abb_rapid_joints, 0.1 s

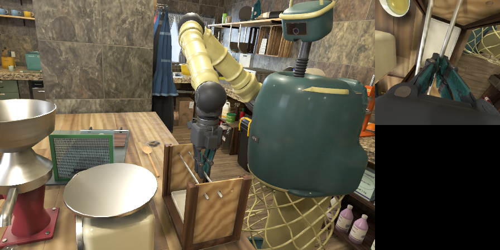R joints 130 1 68 106 -54 -63 -7, 522 240 190, 0 0 -100, -100 -9 0, 6. Torso joints 651. Base. Camera 744 831 557, -25 -91 -34, -97 24 8
MoveAbsJ [129.5,0.8,67.6,106.4,-53.7,-63.3,-6.9], vmax, fine, tool0;
g_MoveTo 6.5;
Set_torso [651.2];
Set_base [0.0,0.0,0.0];

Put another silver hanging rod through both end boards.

MoveAbsJ [129.5,0.9,67.6,106.5,-53.7,-63.2,-6.9], vmax, fine, tool0;
g_MoveTo 29.6;
